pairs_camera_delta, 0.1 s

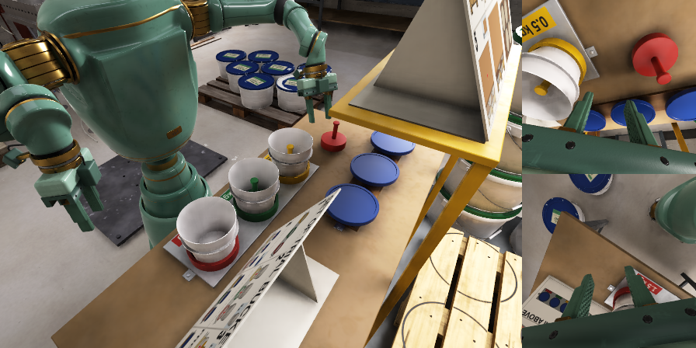R -333 81 542, 5 81 58, -15 -57 81, 46. L 184 -178 862, 17 92 36, 94 -26 21, 46. Base. Camera 1432, -4 -73 -68

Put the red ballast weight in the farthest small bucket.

R: position x=+0 y=+0 z=+0 rotation rx=+0.0 ry=+0.0 rz=+0.0 | L: position x=+34 y=-21 z=+32 rotation rx=-3.2 ry=-0.5 rz=-2.1 | base forward=+0 left=+0 turn_left=+0.0
